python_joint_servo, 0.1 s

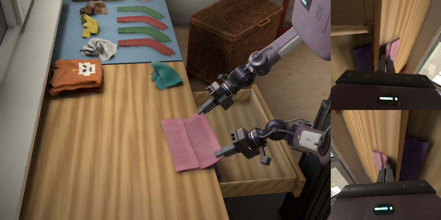R joints -39 13 -8 97 -3 -4 -78, 343 -190 804, 76 20 -61, -62 -3 -78, 3. L joints 18 24 -110 83 65 -41 -35, 326 32 805, 78 -14 -61, 62 3 79, 3. Torso joints 888. Base. Camera 645 842 1717, -12 -75 -65, -99 13 3
right.servo_j([-0.681, 0.226, -0.142, 1.689, -0.053, -0.069, -1.370])
right.gripper.move(0.003)
left.servo_j([0.308, 0.411, -1.921, 1.444, 1.134, -0.717, -0.614])
left.gripper.move(0.003)
torso.move(0.888)
base.move(0.000, 0.000, 0.000)

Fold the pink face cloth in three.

right.servo_j([-0.655, 0.253, -0.126, 1.788, -0.117, -0.315, -1.302])
right.gripper.move(0.000)
left.servo_j([0.367, 0.499, -1.853, 1.602, 0.923, -0.841, -0.531])
left.gripper.move(0.000)
